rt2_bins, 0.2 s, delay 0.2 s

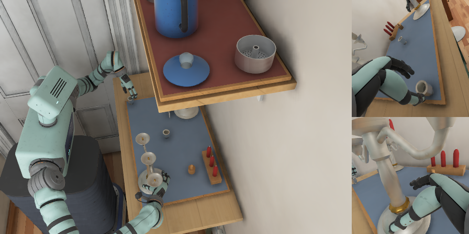R 477 -161 69, -41 76 -50, 86 51 7, 81, tips 13 -10 103, 20 89 104, 5 90 106. L 355 331 85, 0 0 -100, -69 72 0, 46, tips 13 -10 105, 20 -68 105, 5 -69 105. Base. Camera 566 -798 1273, 1 63 -78, 100 -5 -3

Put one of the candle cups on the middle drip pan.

0 125 133 118 128 128 128 0 128 128 128 128 128 128 128 128 128 128 128 128 128 128 128 107 128 128 128 128 128 128 128 128 128 128 128 128
